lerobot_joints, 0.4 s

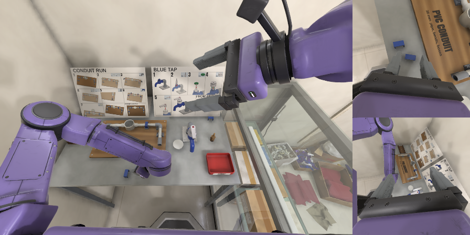R joints 143 61 83 128 111 59 -32, 371 -38 495, 37 73 -58, 91 -17 37, 94. L joints 94 25 54 124 26 121 130, 356 181 48, 23 57 -79, 93 -37 0, 50. Torso joints 828. Base. Camera 126 1 677, 64 2 -77, 2 -100 0
{"right_j1.pos": 143.2, "right_j2.pos": 60.7, "right_j3.pos": 82.8, "right_j4.pos": 127.9, "right_j5.pos": 110.9, "right_j6.pos": 58.8, "right_j7.pos": -32.3, "right_grip.pos": 100, "left_j1.pos": 94.4, "left_j2.pos": 25.3, "left_j3.pos": 54.5, "left_j4.pos": 124.3, "left_j5.pos": 25.8, "left_j6.pos": 120.9, "left_j7.pos": 130.2, "left_grip.pos": 53, "t1.pos": 828.5, "forward.pos": 0.0, "left.pos": 0.0, "turn_left.pos": 0.0}

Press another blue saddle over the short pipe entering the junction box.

{"right_j1.pos": 143.2, "right_j2.pos": 60.8, "right_j3.pos": 82.8, "right_j4.pos": 128.0, "right_j5.pos": 110.9, "right_j6.pos": 58.8, "right_j7.pos": -32.3, "right_grip.pos": 100, "left_j1.pos": 90.5, "left_j2.pos": 26.3, "left_j3.pos": 52.0, "left_j4.pos": 121.0, "left_j5.pos": 22.9, "left_j6.pos": 117.5, "left_j7.pos": 131.5, "left_grip.pos": 53, "t1.pos": 828.5, "forward.pos": 0.0, "left.pos": 0.0, "turn_left.pos": 0.0}
